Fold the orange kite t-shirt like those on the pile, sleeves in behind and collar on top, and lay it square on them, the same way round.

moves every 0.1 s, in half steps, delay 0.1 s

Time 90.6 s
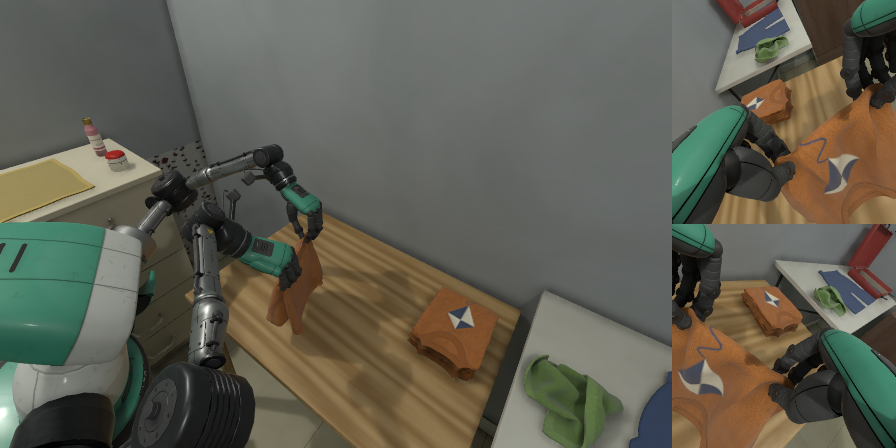C539 R476637369513598517599488493000t520543622i526560626m504557626r487550622l472552609e463597277 L483638401500598481411509544000t515457622i516442626m504443625r487449621l472448609e389628443

R514498458499480502500 L489500462500480500500
R512498458500480500500 L487500461500480500500
R511498456500480500500 L485500457500480500500m500511495r500501500
R510498453500480500500 L484498455500480500500
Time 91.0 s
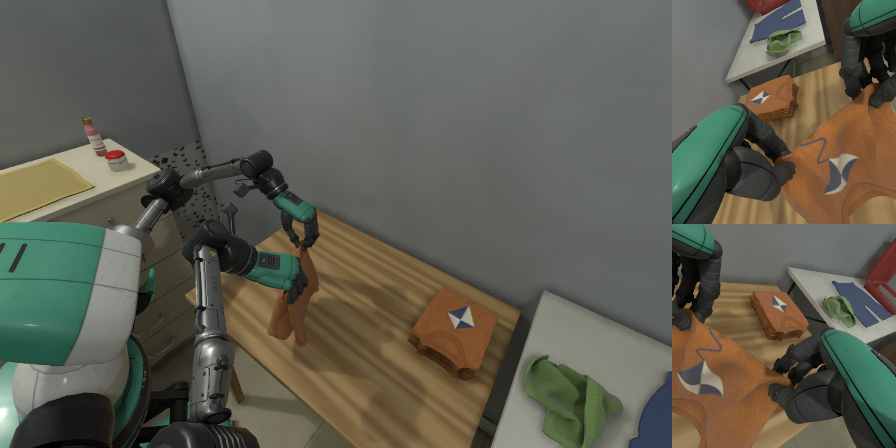C539 R478637361511598518599488506000t520543622i526560626m504557626r487550622l472552609e466599267 L481638394503598480406509532000t515456622i516442626m504443625r487449621l472448609e387627443

R512498449500480500500 L484500450500480500500
R510500449500480500500 L483500447500480500500
R509500450500478500500 L483500447500478500500
R509498450500478500500 L482500449499478502500i503523491
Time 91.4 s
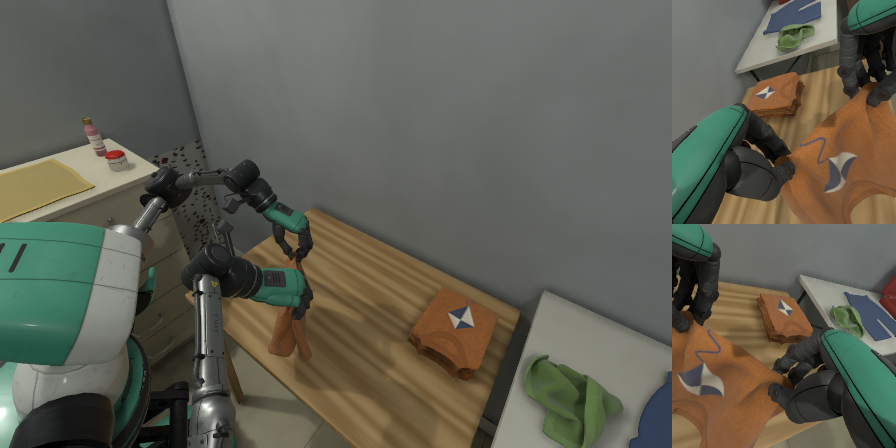C539 R481637349508598520597488523000t521543622i526560626m504556626r487550622l472552609e468606249 L478638383507598481402509515000t514456622i516442626m503444625r487450621l472448609e387624442

R508498452500480500500 L482500451501480503500
R508500456500482500500 L483500452500482500500e514472487
R506500460499482502500 L486500456500482500500t503472485r500501500l500501500
R506498464499484502500 L487498461500484500500m501510496
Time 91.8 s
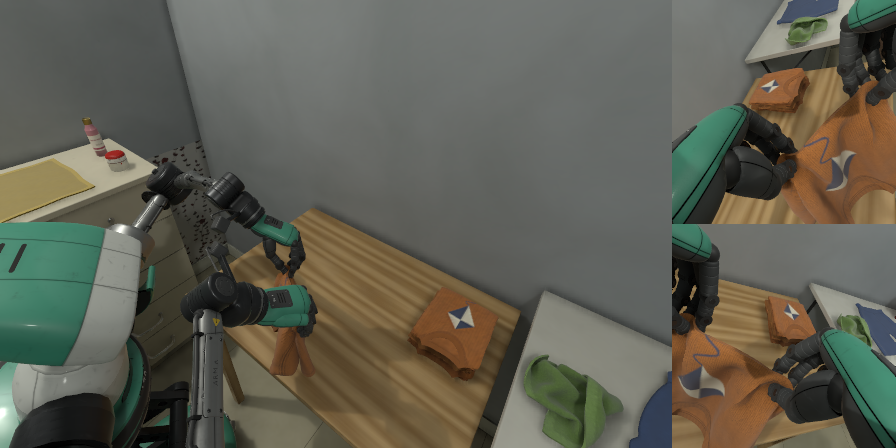C539 R483637341505598521593487535000t521543622i526560626m504556626r487550622l472552609e467611238 L475638373508598482400509502000t517455622i525443626m504445625r487450621l472448609e390620441

R505498471500486500500 L489498466500486500500
R505500478500488500500t499529484 L490500474500488500500l500501500
R504500484500490500500 L493500480499490502500t503472485i494522490r500501500
R502498488500492500500 L494500485m501511495
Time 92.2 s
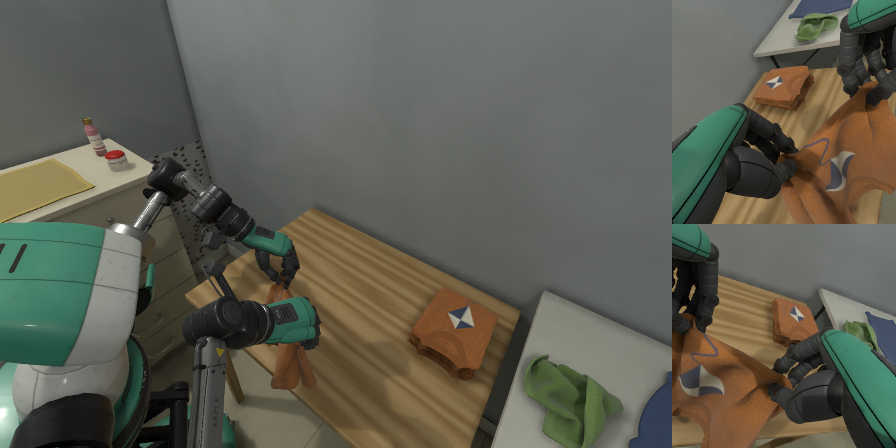C539 R484637334503598521589488545000t521543622i526560626m504556626r487550622l472552609e464616230 L473638366511598483401509491000t517455622i525443626m504445625r487451621l472449609e393616438

L498498492500498500500
Li496523490
hold
Lt504472484i497524489
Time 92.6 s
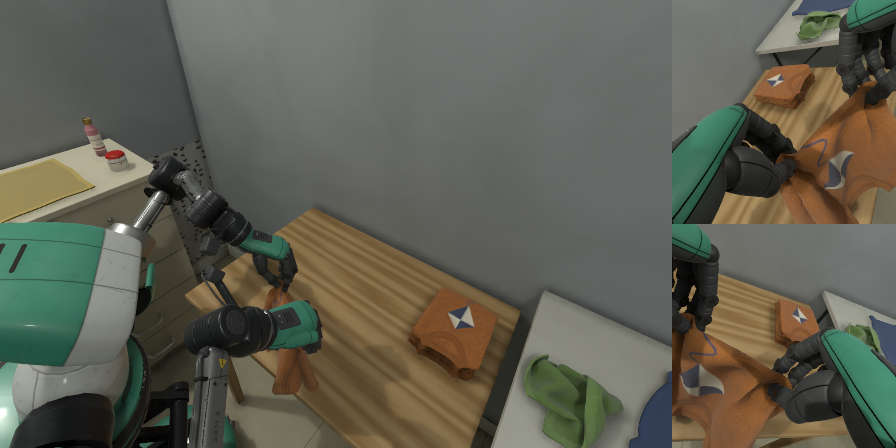C539 R484637332502598521587488548000t521543622i526560626m504556626r487550622l472552609e464618228 L473638364511598484401509488000t516454622i523442627m504445626r487452621l472449609e395615437

Ll500501500
hold
hold
hold
hold
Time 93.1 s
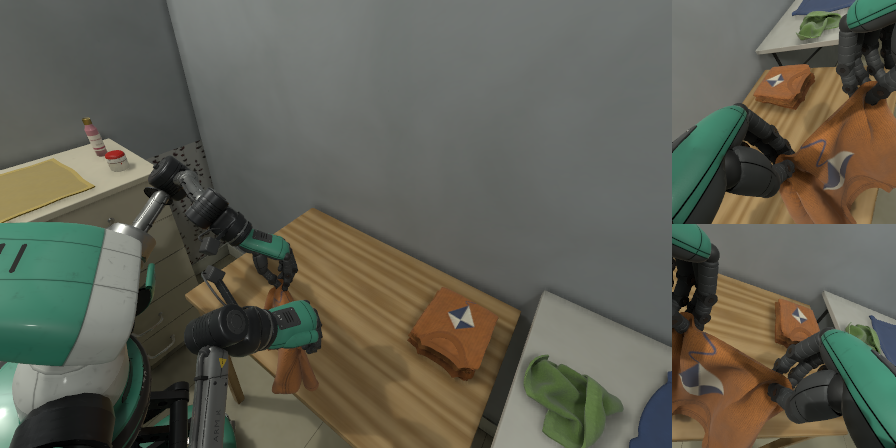C539 R484637332502598521587488548000t521543622i526560626m504556626r487550622l472552609e464617228 L473638364511598484401509489000t515454622i520442627m503445626r487452621l472450609e395615437

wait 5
B501497502
B505491506
B509482511
B514474517
B518466522
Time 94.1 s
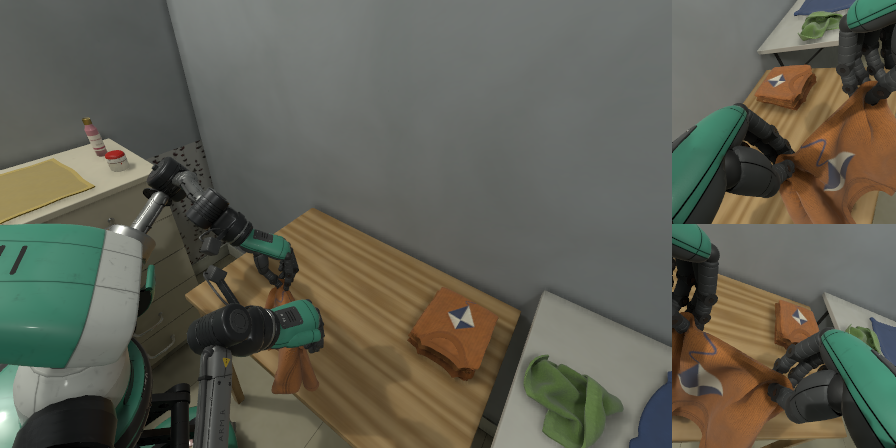C539 R486637332502598521586488549000t521543622i526560626m504556626r487550622l472552609e468617227 L474637364511598483401509487000t515454622i520442627m503445626r487452621l472450609e395615435

B522459527
Ri494477490 B525453531
L501500498 B528448535
B530444537
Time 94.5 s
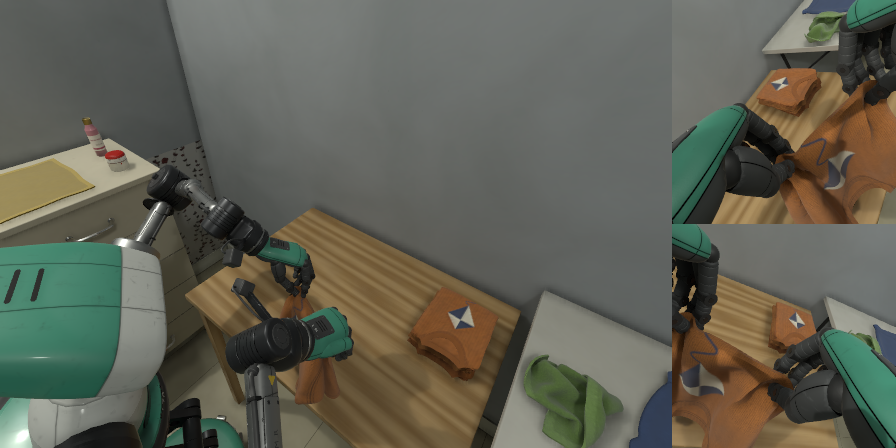C539 R498637328500598521582488556000t521544622i524560626m504555626r487550622l472552609e488617222 L484637358512598484403509479000t515454622i520442627m503445626r487452621l472450609e400615423

B532441539
B534439540
B534438541
B533439541
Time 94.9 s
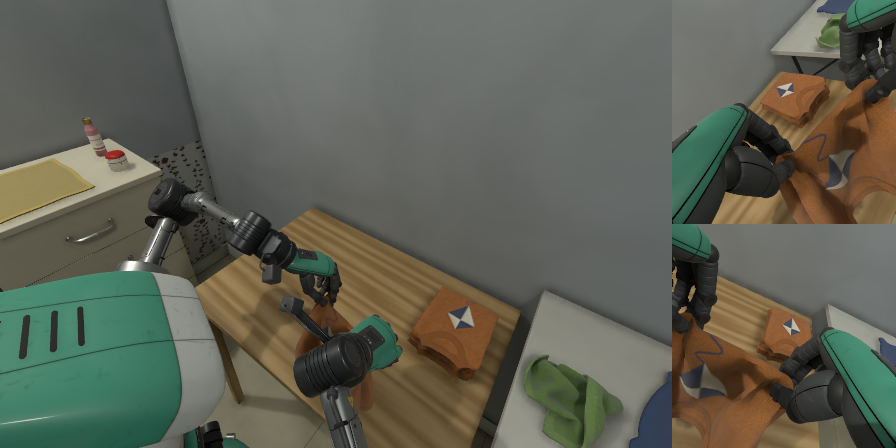C539 R517637323498598521575488565000t519544622i519560626m504555625r487550622l472552609e519617217 L499638352514598486406509468000t515454622i520442627m503445626r487452621l472450609e408615407

B532441540
L497498501500498500500 B531443537
B529447535
B526452531
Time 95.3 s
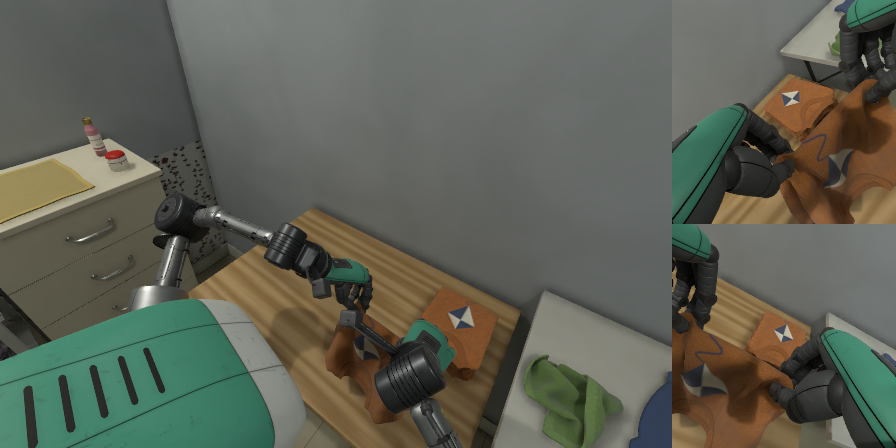C539 R536637321495598521567488573000t519544622i519560626m504555625r487550622l472552609e551617216 L515638347515598488410509457000t515454622i520442627m503444626r487452621l472450609e418615391

B522459527
B518465523
B514473519
B510481513
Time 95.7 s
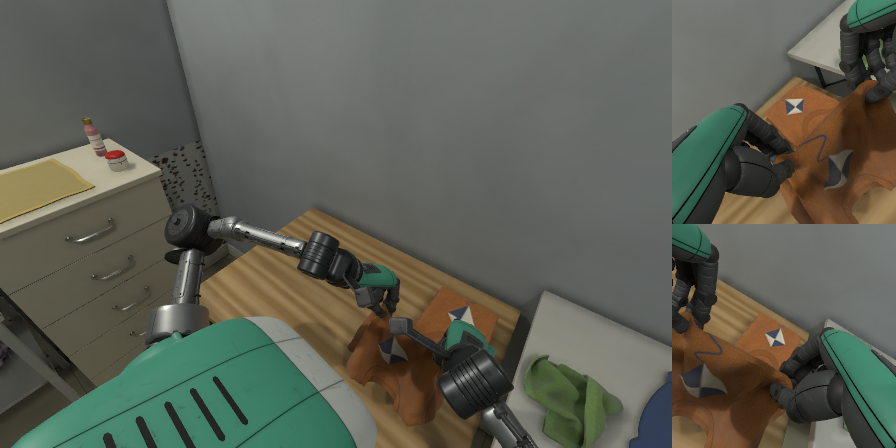C539 R552637321493598520560488579000t519544622i519560626m504555625r487550622l472552609e577617218 L528638345516598489415509449000t515454622i520442627m503444626r487452621l472450609e428615380

B505490507
hold
B500499500
B501498500
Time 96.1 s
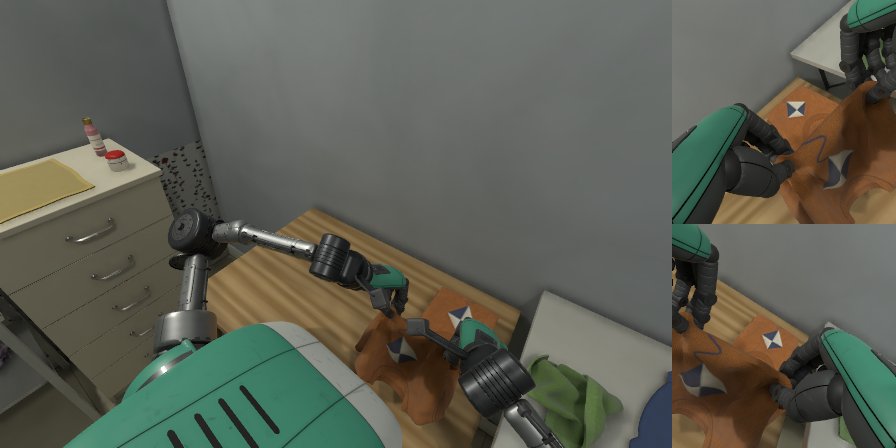C539 R555637322493598520559488580000t519544622i519560626m504555625r487550622l472552609e580618219 L531638345516598490416508447000t514454622i520442627m503444626r487452621l472450609e429615378

B502497502
B502497502
B502496502
B502495503
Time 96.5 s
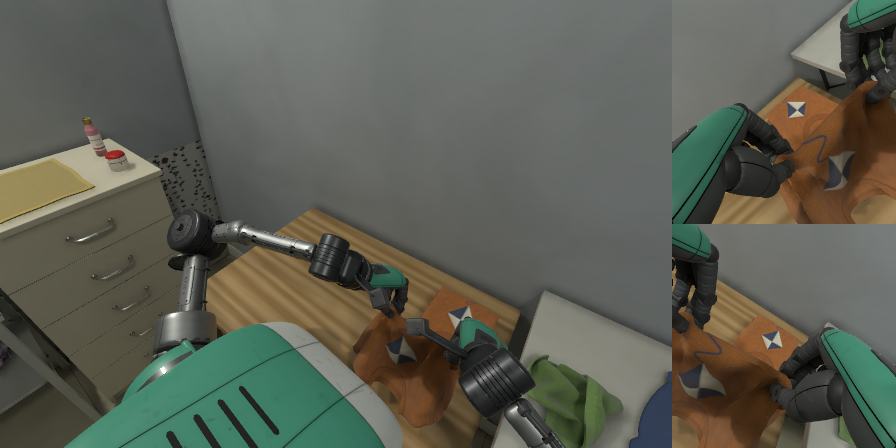C539 R555637322493598520558488580000t519544622i519560626m504555625r487550622l472552609e581618219 L531638345516598490416509447000t514454622i520442627m503444626r487452621l472450609e429615378

B503494504
B503494504
B504493505
B504493505
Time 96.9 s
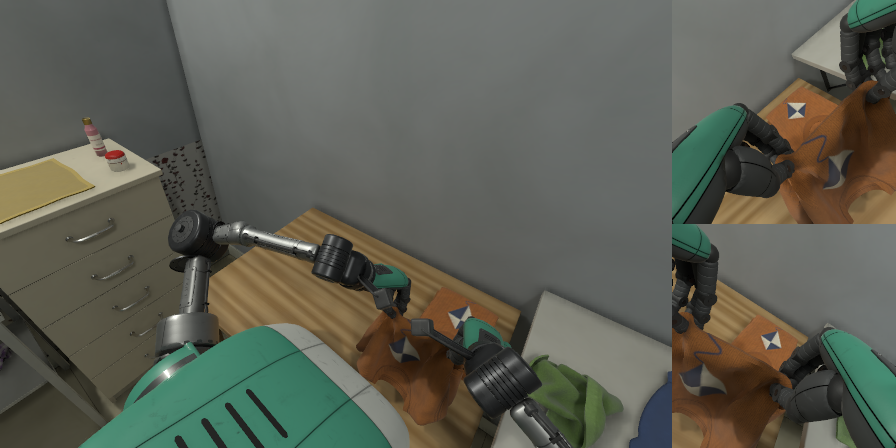C539 R557637322493598520557488581000t519544622i519560626m504555625r487550622l472552609e585618219 L533638345517598490416509446000t514454622i520442627m503444626r487452621l472450609e431615376

B504492505
B504492505
B504491506
B505491506
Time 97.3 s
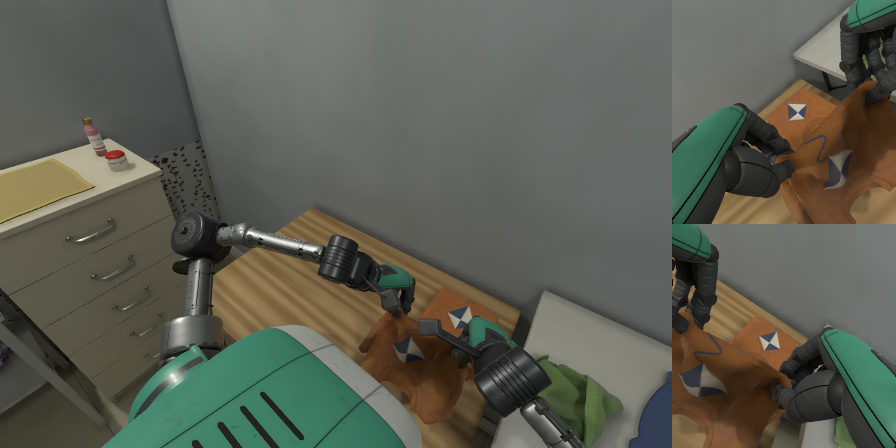C539 R559637322492598520556488582000t519544622i519560626m504555625r487550622l472552609e588617220 L535638345517598490417509445000t514454622i520442627m503444626r487452621l472450609e432615375

B505490506
B505490506
B505490507
B505490507
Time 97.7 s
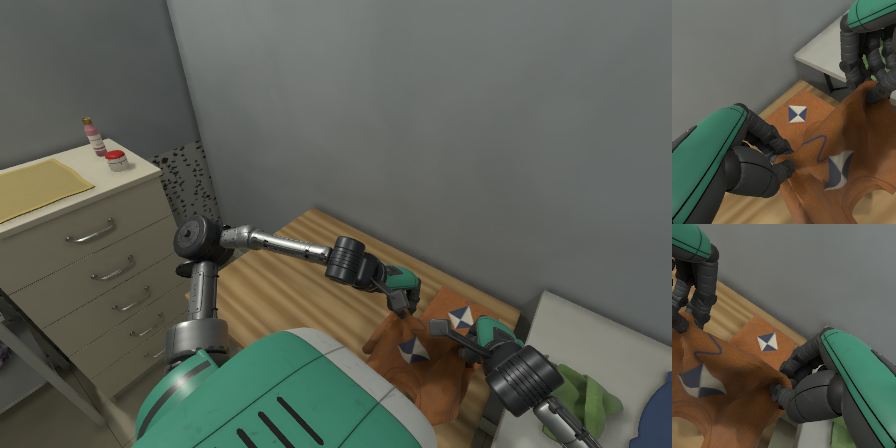C539 R563637322492598519555488583000t519544622i519560626m504555625r487550622l472552609e594618221 L538638345517598490418509443000t515454622i520442627m503444626r487452621l472450609e435615372

B505490506
R500500500 B505491506
B505491506
B504491506
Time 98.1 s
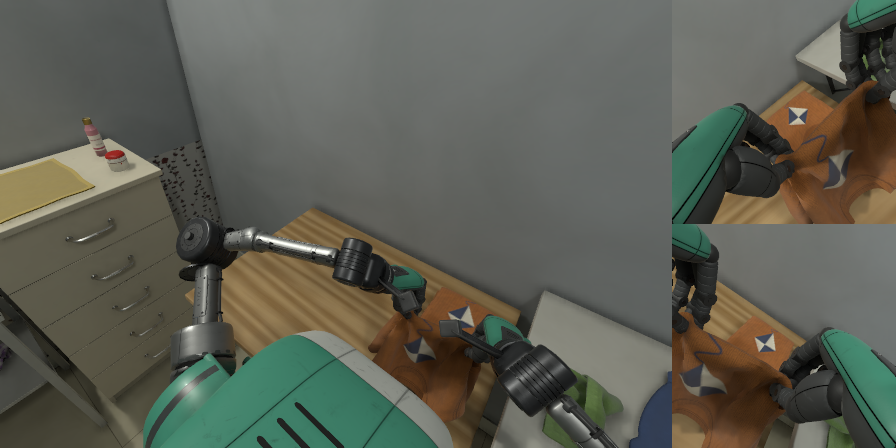C539 R566637323492598519553488584000t519544622i519560626m504555625r487550622l472552609e599618222 L540638345517598491419509441000t515454622i520442627m503444626r487452621l472450609e437615371

B504491506
B504491506
B504492505
B504493505
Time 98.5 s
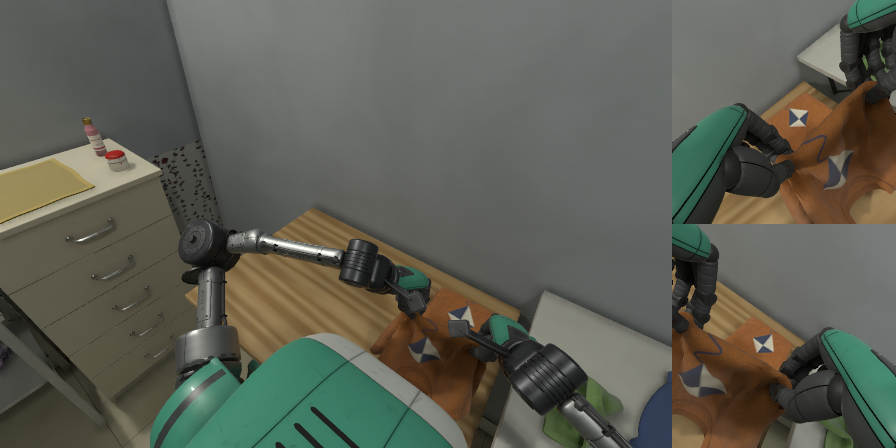C539 R568637323491598519552488585000t519544622i519560626m504554625r487550622l472552609e602618222 L542638344517598491420509440000t515454622i520442627m503444626r487452621l472450609e438615369

B504493504
B503493504
B503494504
B503496503
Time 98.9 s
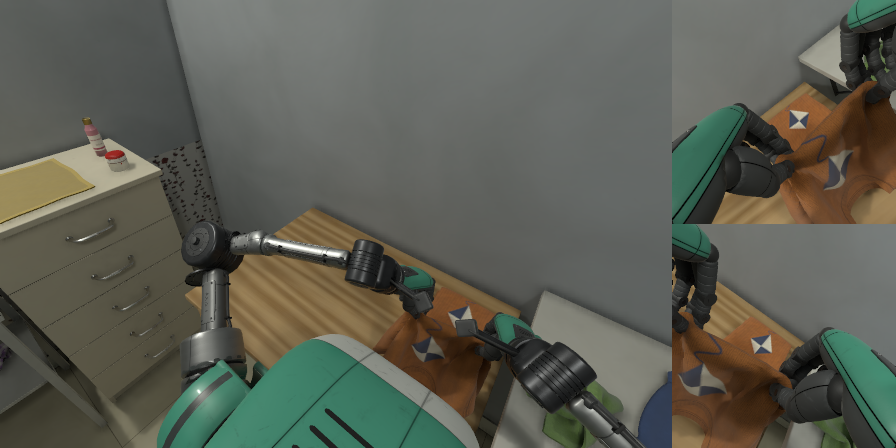C539 R571637323491598519551488585000t519544622i519560626m504554625r487550622l472552609e606618223 L544638345517598491421509439000t515454622i520442627m503444626r487452621l472450609e440615368

B502496503
B501497502
B501497502
hold
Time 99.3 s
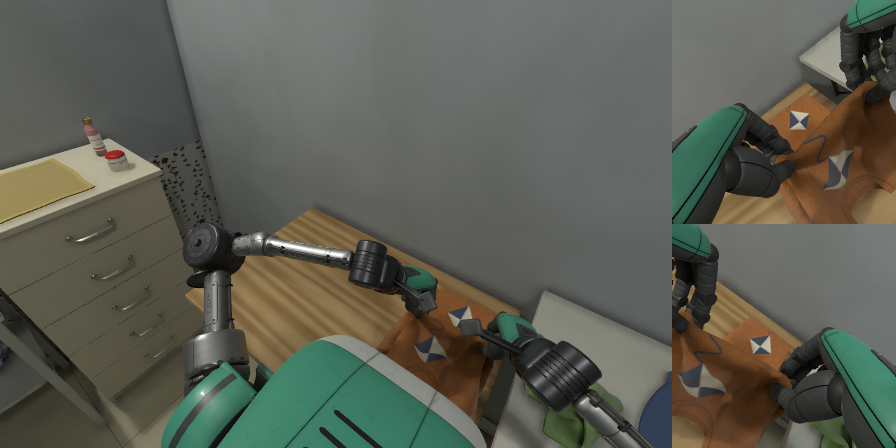C539 R572637324491598519550488586000t519544622i519560626m504554625r487550622l472552609e608618224 L545638345518598491422509438000t515454622i520442627m503444626r487452621l472450609e441615367

hold
hold
hold
hold
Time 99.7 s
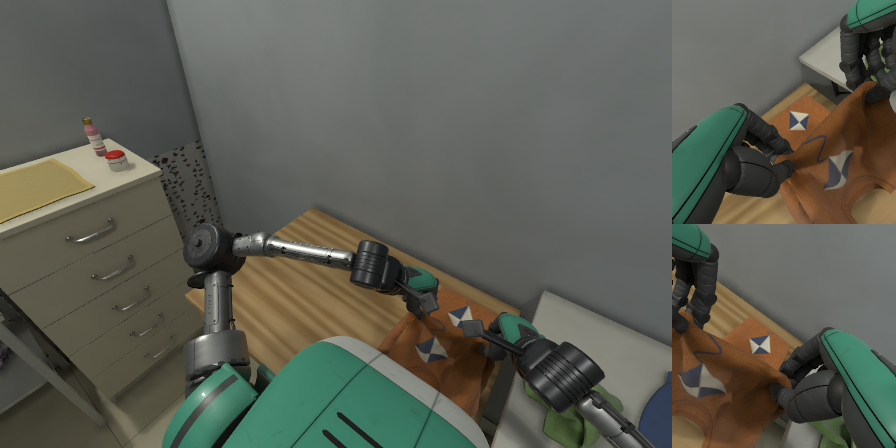C539 R572637324491598519550488586000t519544622i519560626m504554625r487550622l472552609e608618224 L546638345518598491422509438000t515454622i520442627m503444626r487452621l472450609e441615367

hold
hold
hold
hold
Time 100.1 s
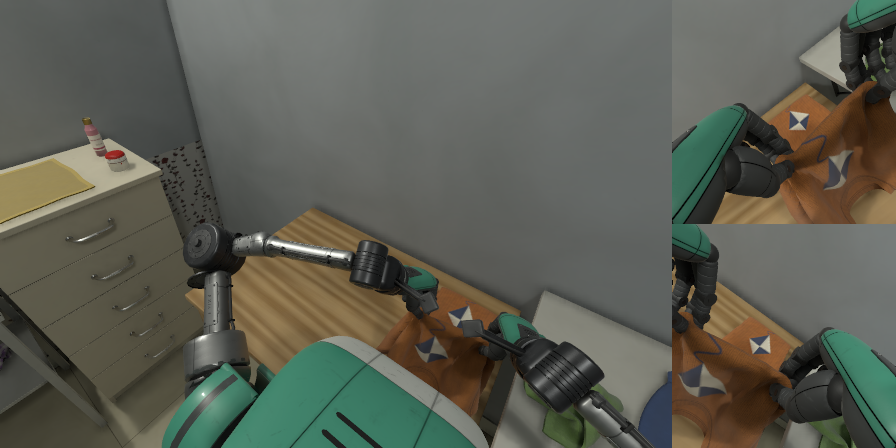C539 R572637324491598519550488586000t519544622i519560626m504554625r487550622l472552609e608618224 L546638345518598491422509438000t515454622i520442627m503444626r487452621l472450609e441615367

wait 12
R505504507 L503504506
R509508517500498500500 L508508514500498500500
R512510520 L512510520
R513510521500498500500 L512510520500498500500
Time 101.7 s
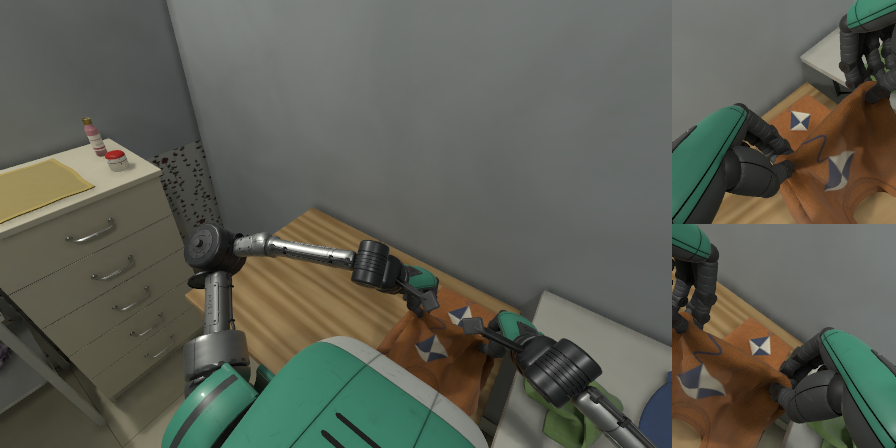C539 R573639326491598519549488586000t519544622i519560626m504554625r487550622l472552609e609618225 L547639346518598492422509438000t515454622i520442627m503444626r487452621l472450609e442615367

R513508521 L512510520
R513508521 L513508518
R515508522 L514508519500498500500
R518508521500498500500 L516508520
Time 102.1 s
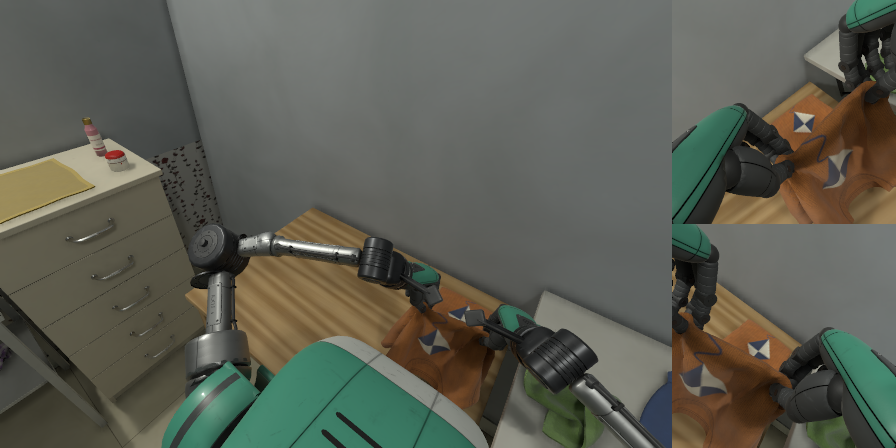C539 R576641331491598519548488587000t519544622i519560626m504554625r487550622l472552609e609619228 L549641351517598492423508437000t515454622i520442627m503444626r487452621l472450609e443616368

R518508521 L518508521
R518508521 L518506521501498498500
R519506524 L518506521
R520504525502498501500 L520506522
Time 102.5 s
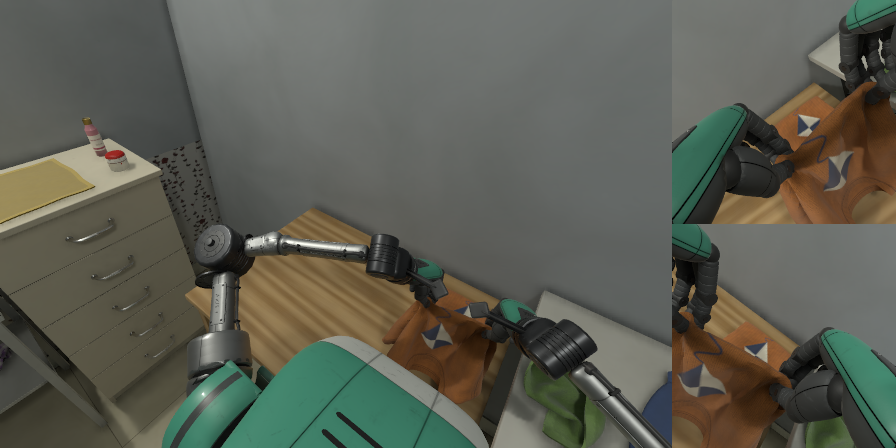C539 R580643335490598518548488587000t519544622i519560626m504554625r487550622l472552609e609620230 L553643356518598492423509436000t515454622i520442627m503444626r487452621l472450609e445617368

R520506525e499500511 L521506523e511498501
R519506524 L520506525
R518506521 L518506521500500500500
R518508521499500502500 L518508521497500501500
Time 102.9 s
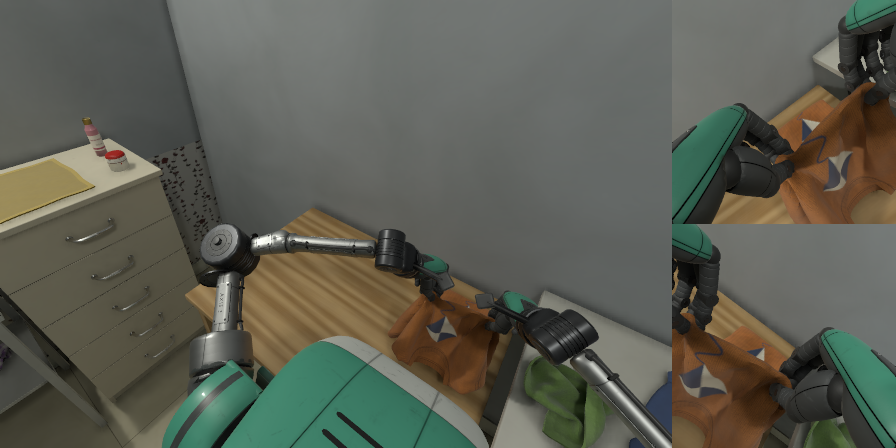C539 R584644341490598519547488588000t519544622i519560626m504554625r487550622l472552609e609621233 L557644361518598492424509436000t515454622i520442627m503444626r487452621l472450609e448618369

R518508521496500503500 L518506521496498503500
R518508521496500503500 L518508521496498503500
R516508520496500503500 L516508520496500503500
R516510520496500503500 L516508520496500503500
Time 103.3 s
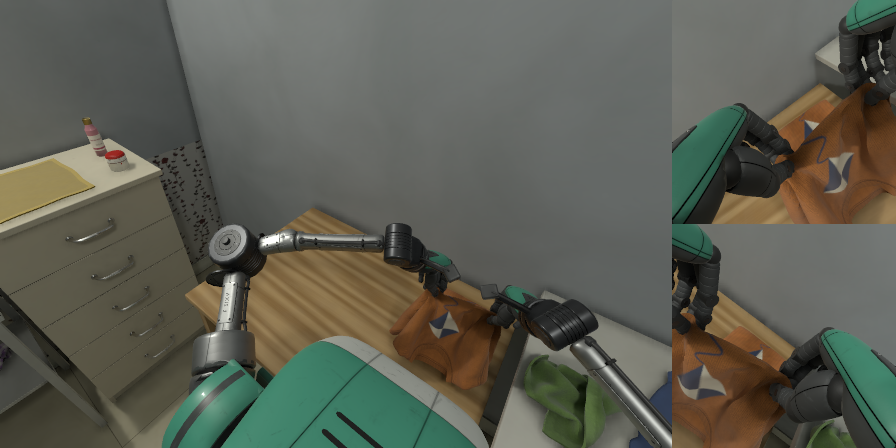C539 R588646345488598516547491588000t519544622i518560626m504554625r487550622l472552609e609622237 L561647366516598490424506436000t515454622i520442627m503444626r487452621l472450609e451619369

R514510519496500503500 L517510519496500503500
R515512518496502503500 L517514519496500503500
R515516518498500503500 L515514518496500503500
R515516518498500503500 L514516517496500503500
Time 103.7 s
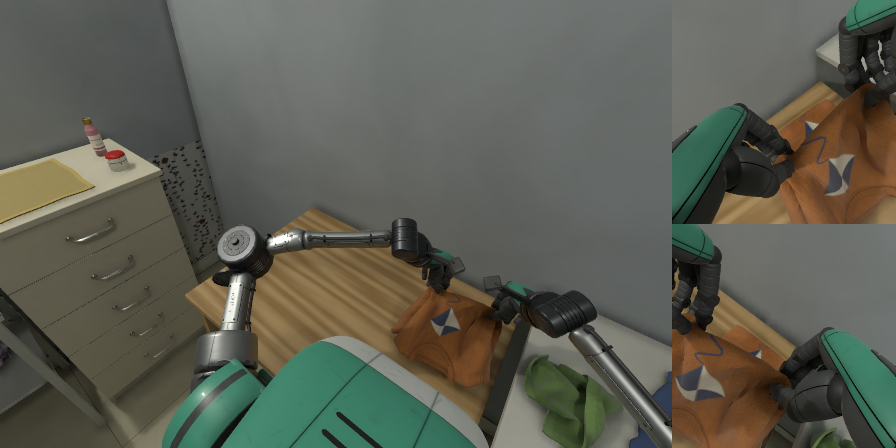C539 R591649350486598513548495588000t519544622i519560626m504554625r487550622l472552609e609623241 L565649370514598487423502436000t515454622i520442627m503444626r487452621l472450609e455620370

R515516518496500503500 L515516518496500503500e514498499
R514518519496500503500 L515516518496500503500e514498499
R514518519496500503500e496498516 L515516518498500503500
R515518518496500503500e497502514 L514520519498500503500
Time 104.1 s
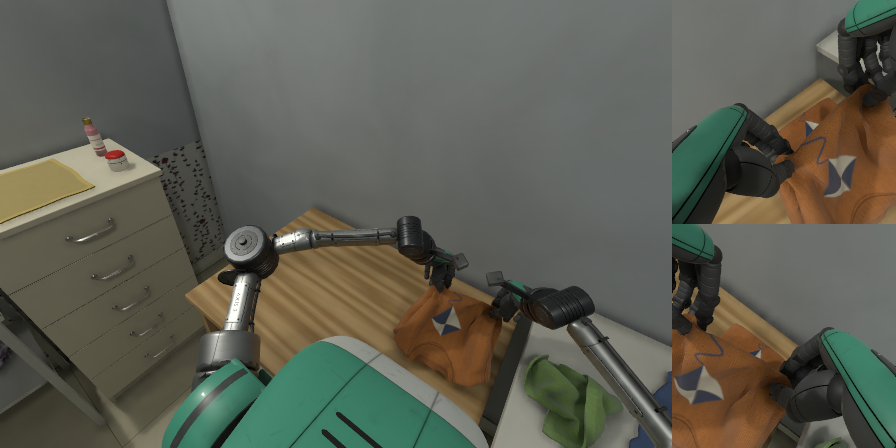C539 R595654354484598510547499588000t519544622i519560626m504554625r487550622l472552609e608624246 L568654374511598484423498436000t515454622i520442627m503444626r487452621l472450609e459620370

R515516518498500503500e497504519 L515518518496500503500
R514522517498500503500 L514520517496500503500
R514520519496500503500 L515518518496498503500
R514520519496500503500 L515520518
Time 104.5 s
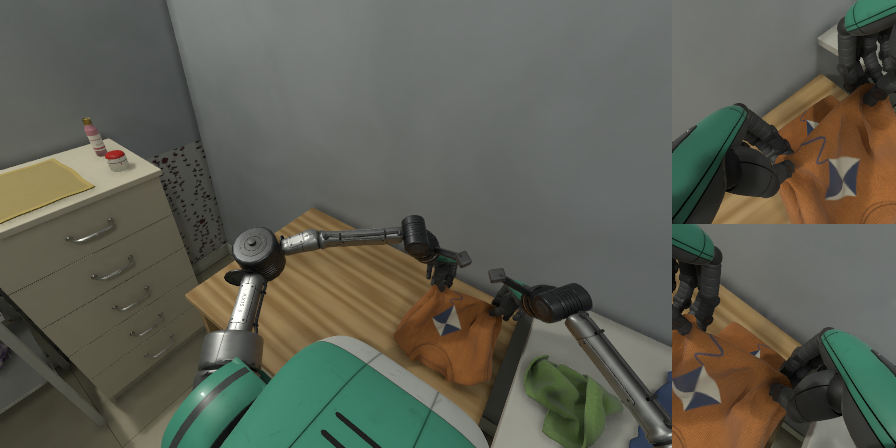C539 R598658358481598508547502588000t519544622i519560626m504554625r487550622l472552609e608626249 L571658378509598481424494436000t515454622i520442627m503444626r487452621l472450609e463622370

R515518518496500503500 L515520518496500503500
R514520517496500503500 L514518519496500503500
R515520518496502503500 L515518518496500503500
R515520518498502503500 L515520518496500503500
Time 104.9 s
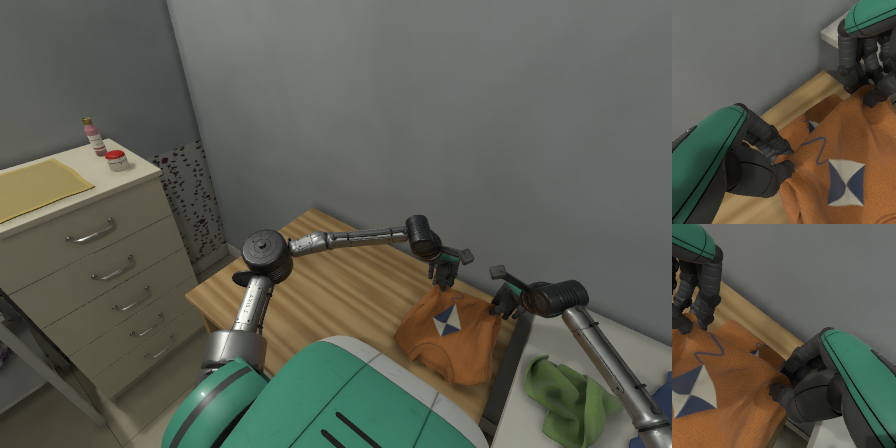C539 R601662361480598505547505588000t519544622i519560626m504554625r487550622l472552609e607627253 L574662381507597479424491436000t515454622i520442627m503444626r487452621l472450609e466624370

R515520518498500503500 L515520518496500503500
R514518517496500503500 L514520517
R508510511 L508510511499500502500
L503502504
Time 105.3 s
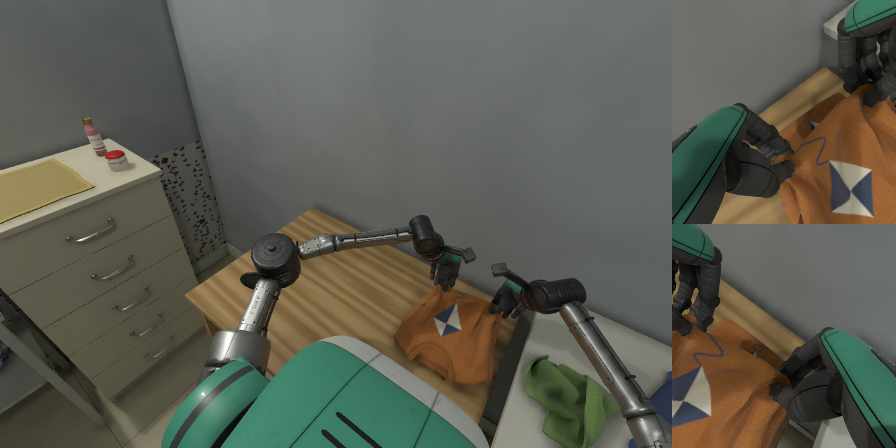C539 R604666365477597503547509588000t519544622i519560626m504554625r487550622l472552609e605629258 L577666385505597476424488436000t515454622i520442627m503444626r487452621l472450609e471626370

hold
hold
hold
hold
L499500502
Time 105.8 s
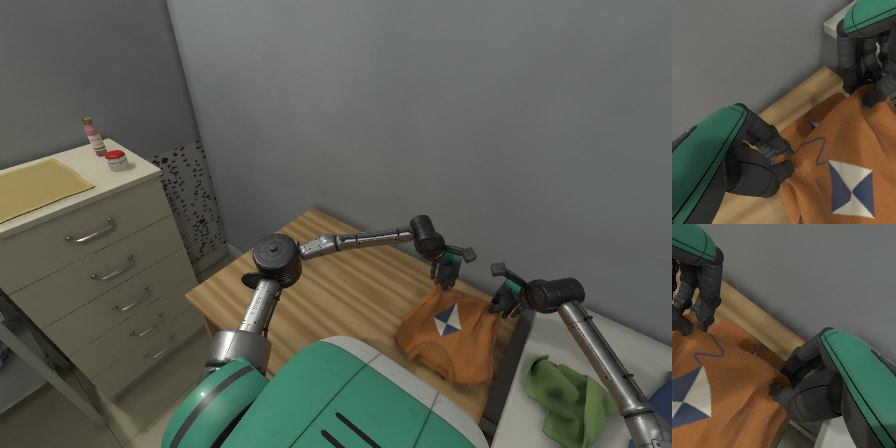C539 R604666365478597503548508588000t519544622i519560626m504554625r487550622l472552609e605629258 L577666385505597476424488436000t515454622i520442627m503444626r487452621l472450609e471626370

hold
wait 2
R508504507498500503500 L507504508499500502500
R515512515495500504500 L515510515495500504500
R519516520495500504500 L518514517495500504500
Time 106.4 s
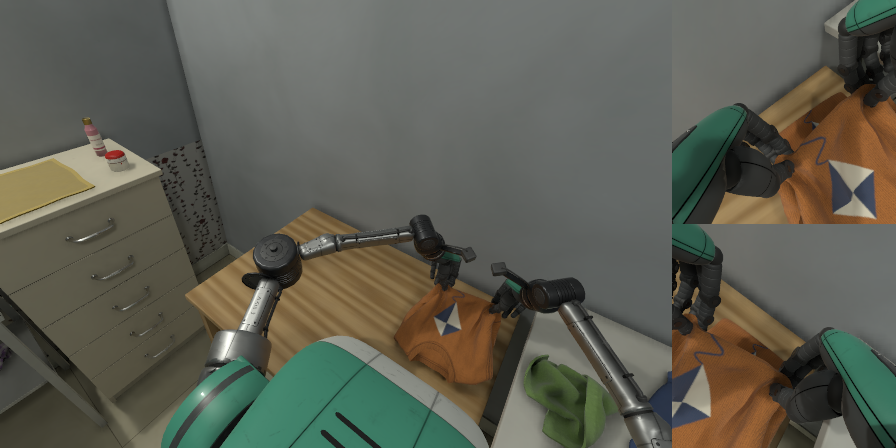C539 R605666365477597502548509588000t519544622i519560626m504554625r487550622l472552609e605630259 L577666386505597476424488436000t515454622i520442627m503444626r487452621l472450609e472627370

R517514519496500503500 L518514517496500503500
R516512516 L516514516497500501500
R515512515499500502500 L516514513
R515514515 L516514513
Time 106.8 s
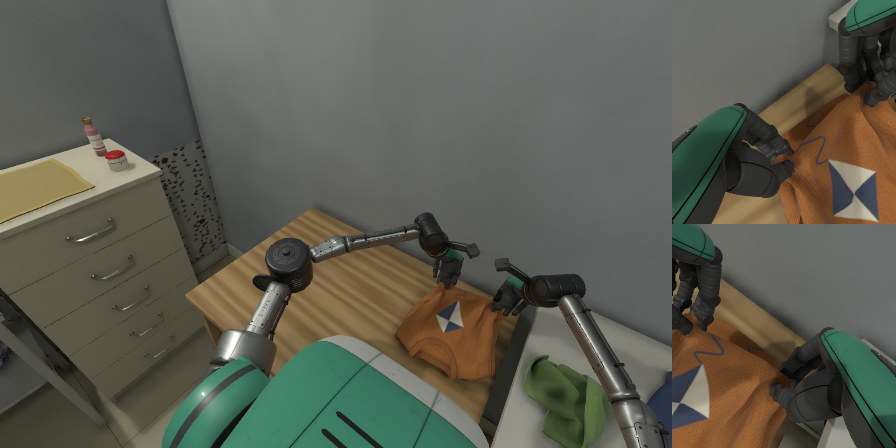C539 R609670370475597499547513587000t519544622i519560626m504554625r487550622l472552609e602632265 L581670390502596472424484437000t515454622i520442627m503444626r487452621l472450609e479629368

R516514516 L516514516
R516514516 L516514516
R515514515 L515512515
R513514514 L513514514
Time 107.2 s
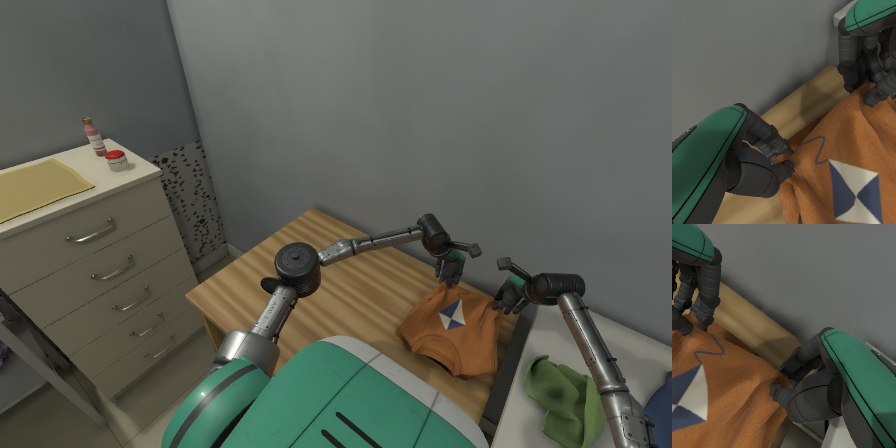C539 R612673373474597499547514587000t519544622i519560626m504554625r487550622l472552609e599634270 L585673393502596472424484437000t515454622i520442627m503444626r487452621l472450609e484631367

R513512514 L513514514
R511512513 L513512514
R509512512 L511510513
R509512512 L510512510
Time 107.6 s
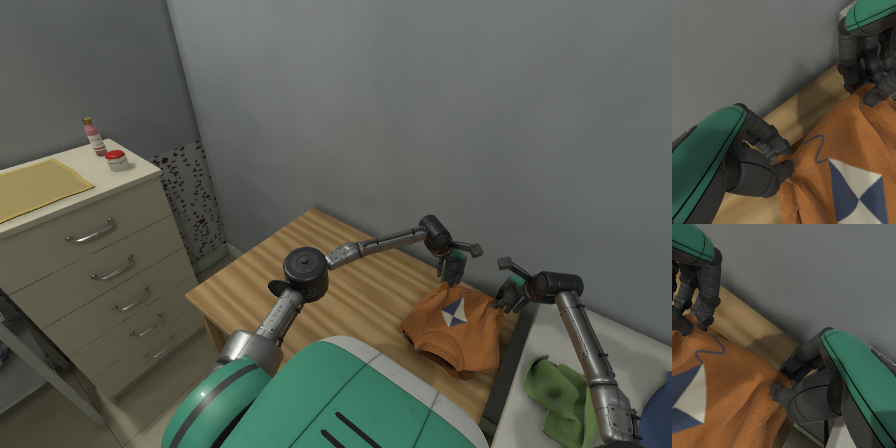C539 R615676376474597499547514587000t519544622i519560626m504554625r487550622l472552609e596635274 L587676396502596472424484437000t515454622i520442627m503444626r487452621l472450609e488633365

R507510513 L508512511
R506510510 L508510511
R506508510 L506508510
R507508508 L505508507
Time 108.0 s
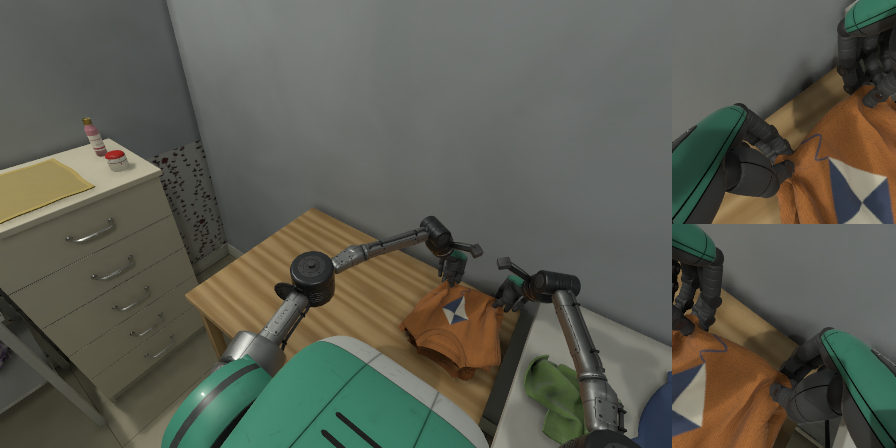C539 R616679378474597499547513587000t519544622i519560626m504554625r487550622l472552609e593637277 L589679399502596472424484437000t515454622i520442627m503444626r487452621l472450609e491635364

R504508509 L505508507
R505508507 L505508507
R503506506 L503506506
R503506506 L503506506
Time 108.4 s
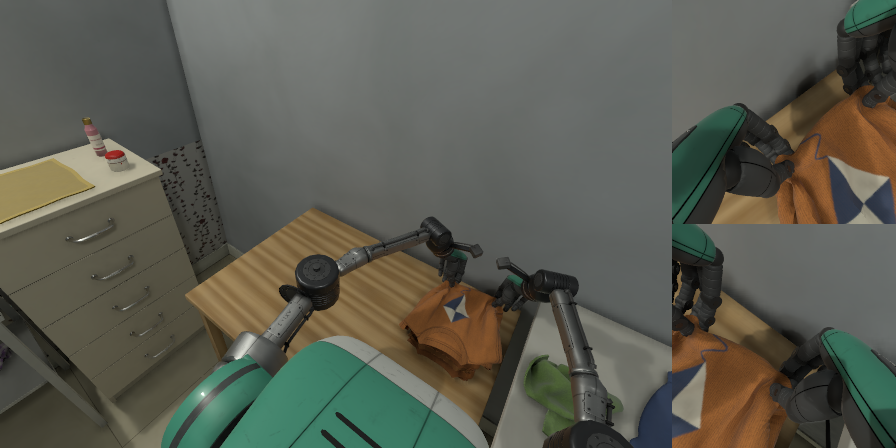C539 R617681380474597499547513587000t519544622i519560626m504554625r487550622l472552609e591638280 L590681400502596473424484437000t515454622i520442627m503444626r487452621l472450609e494636363

R502504505 L503504506
hold
hold
hold
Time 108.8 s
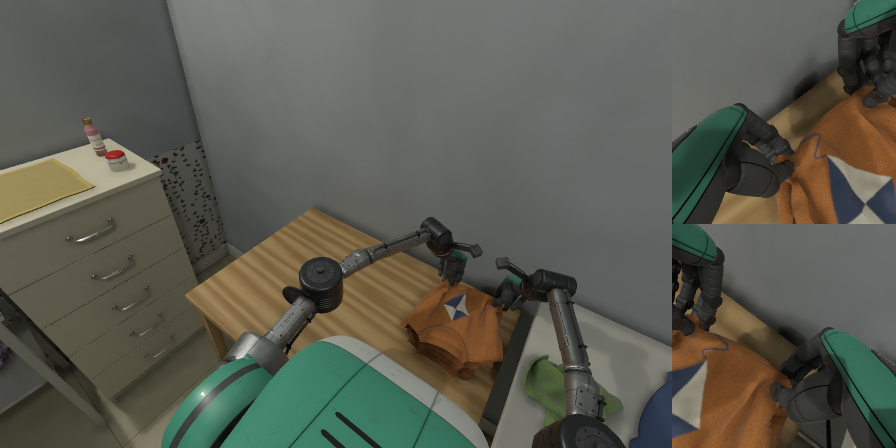C539 R618681381474597499547513587000t519544622i519560626m504554625r487550622l472552609e589638282 L591682401502596473424484437000t515454622i520442627m503444626r487452621l472450609e495636362

hold
hold
R500504500 L498504499499500502500
R498506499t501528485 L498506499
R498506499t499520490i501481493m500494497r500502500l500502500 L499506497t504480490i500519492m501508495r500498500l500497500
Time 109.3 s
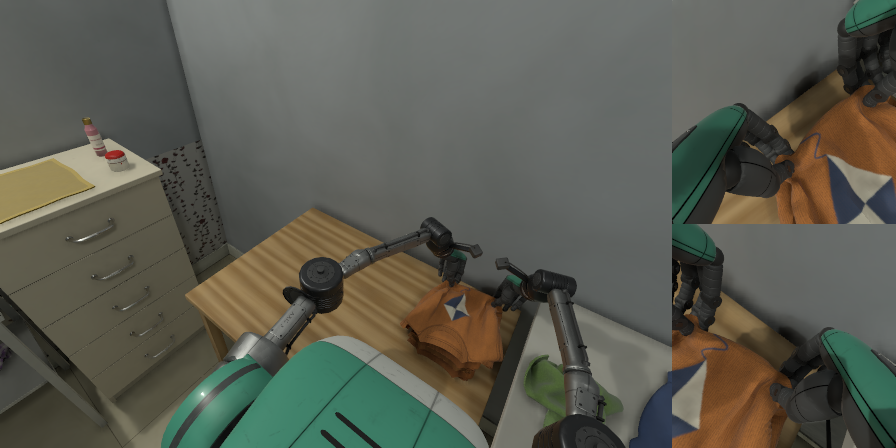C539 R618682381475597499547513587000t519544622i519560626m504554625r487550622l472552609e589638282 L590682401501596472424483437000t515454622i520442627m503444626r487452621l472450609e495636362

Rt497504498i502491497m500500499r500506500l500506500 Lt502496498i501509496m501503497r500494500l500495500
Rt496489502i502500499m500507500r501508500l500511500 Lt500512502i500497498m501495499r500487500l500489500
Rt495491502i502498499m501504500r500507500l500506500 Lt499509503i499501499m500499500r500493500l501494500
R500496500t495486502i501504499m501508500r500509500l500509500 L500496500t499515502i499495499m500494500r500491500l500492500
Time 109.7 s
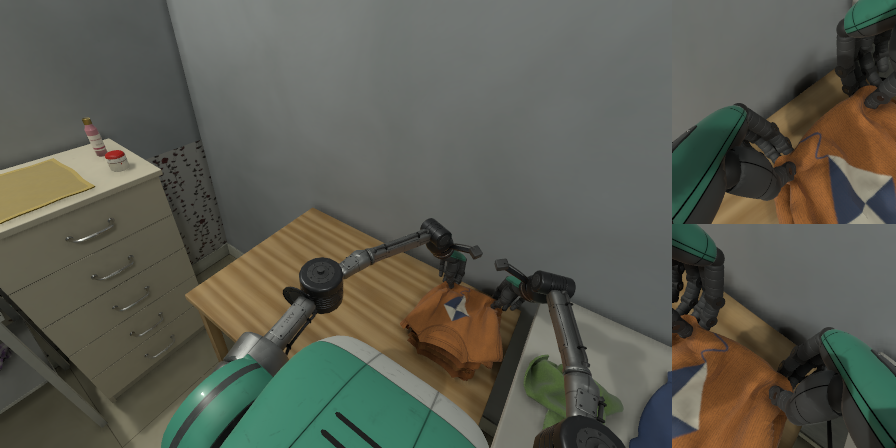C539 R618683381474597499547513587005t517539623i520559625m504559625r488557622l472560609e590638281 L590683401501596472424483437003t515460623i521442625m504442625r487443621l472443609e495637362

R500494500t498492501i501503500m500503500r500505500l500503500 L500494500t500508501i500497500m500497500r500497500l500495500
R498492499t500492500i500507500m500507500r500508500l500508500 L500492500t500509500i500492500m500492500r500492500l500492500
R498492499t501499500i500502500m500502500r500503500l500502500 L498492499t500501500i500498500m500498500r500498500l500496500
R500490500t501495500i500507500m500506500r500507500l500507500 L500490500t500505500i500494500m500494500r500494500l500493500
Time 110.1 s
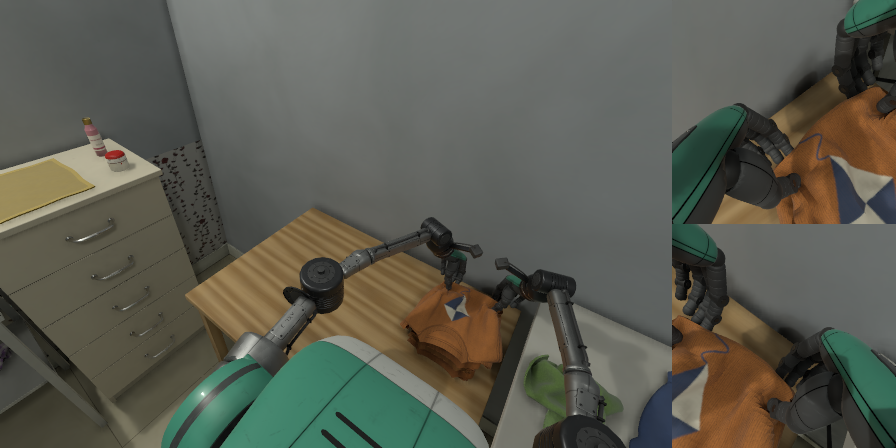C539 R618681381474597499547513587022t515528624i521565625m504566625r488566622l472568609e589638281 L590682401501596472424483437021t515472625i521436625m504435625r487435621l472434609e495636362

R500486500t500498500i500503500m500502500r500502500l500503500 L500486500t500501500i500498500m500498500r500498500l500497500
R500482500t500493500i500508500m500507500r500507500l500508500 L500482500501500498500t500507500i500493500m500493500r500492500l500492500
R498480499504500497500t500498500i500502500m500502500r500502500l500502500 L500478500504500497500t500502500i500498500m500499500r500498500l500498500
R497474498505500496500t500493500i500506500m500507500r500506500l500506500 L497474496506500494500t500507500i500494500m500494500r500494500l500494500e479484513
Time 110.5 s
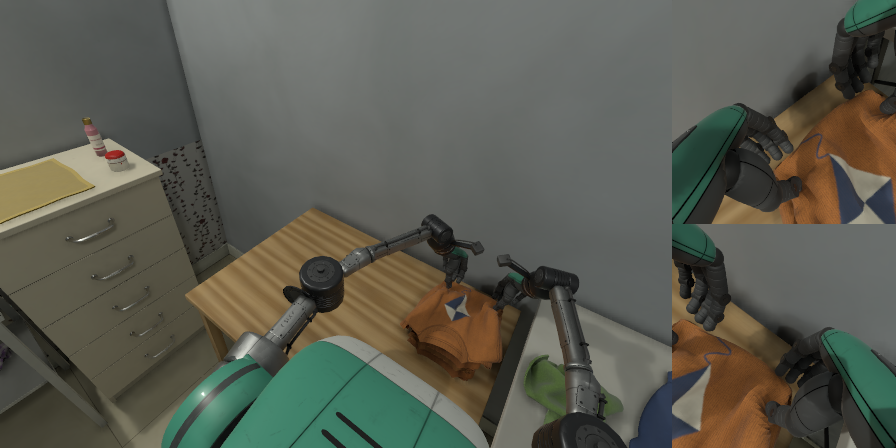C539 R618678381475597500547512587033t515523624i521572625m504571625r488572622l472574609e590636281 L591678402502596473424484437031t514476625i521430625m504430625r487429621l472427609e495635362

R497468494507500495500t500497500i500501500m500502500r500502500l500502500e525482471 L497468494506500494500t501502500i500498500m500499500r500499500l500499500e471478516
R493460492508500493500t500493500i500506500m500506500r500506500l500506500 L492462493508498493500t501507500i500493500m500493500r500493500l500493500
R493456487509500491500 L490458490509500491500t500506500i500494500m500494500
R489454483512500491500 L484456484511500492500t500505500
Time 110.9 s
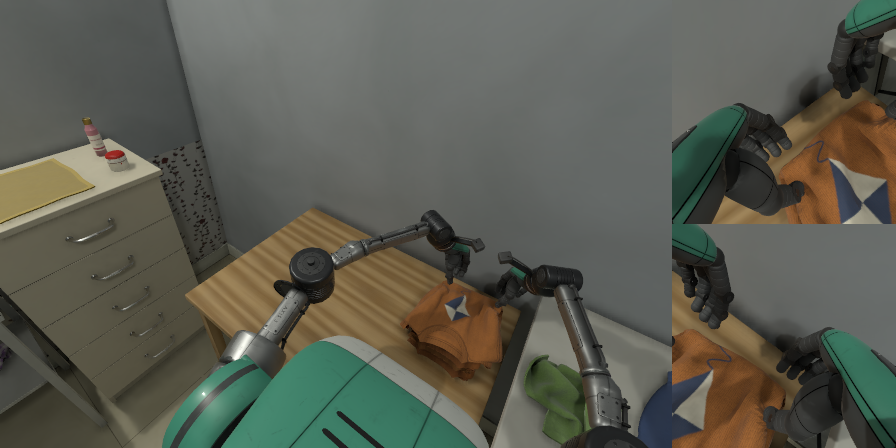C539 R617671381479598505548506588042t515518624i521575625m504576625r488576622l472578610e594634276 L590672401507597478424491436040t515481625i521425625m504426625r487425621l472423609e490631364

R486454476512500491500t500499500 L478452481512500491500
R480454466509500491500 L472454473510500490500
R474454460509500491500 L466456467509500491500
R467456452511500492500e529474431 L459458459509500491500
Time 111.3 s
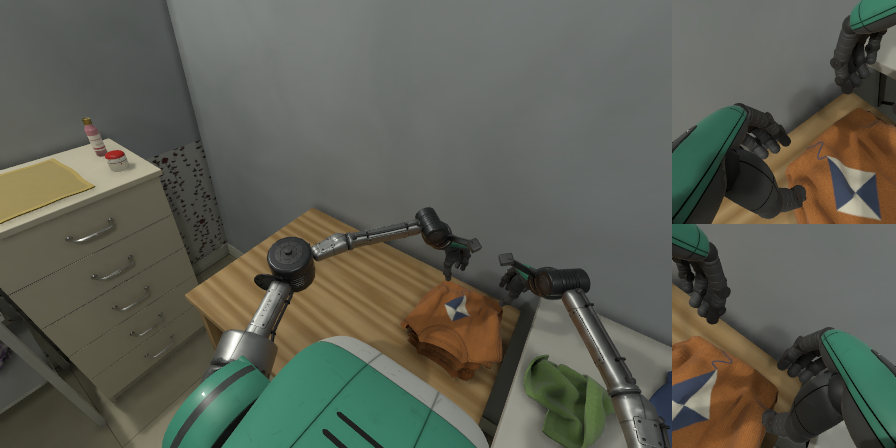C539 R614662375486598513548495588047t515516624i521578625m504578625r488578622l472580610e601630265 L585663396514598487424502435047t515484625i521422625m504422625r487422621l472420609e479627368

R463460447511498492500 L455462454509500491500
R460468441506498494500 L449466447e437478506
R454474438 L447472443502502501500e443480503
R453480437 L447480443e447488500
